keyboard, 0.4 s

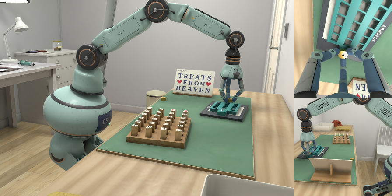R 369 294 1208, 1 100 0, -83 1 55, 21, tips 0 -19 146, 16 9 146, -16 9 146. Base. Camera 345, 1 24 97, 100 -3 0

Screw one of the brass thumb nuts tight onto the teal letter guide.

> e43 x15 thumb 0 2 -1 index -2 -1 -1 middle 2 0 -1
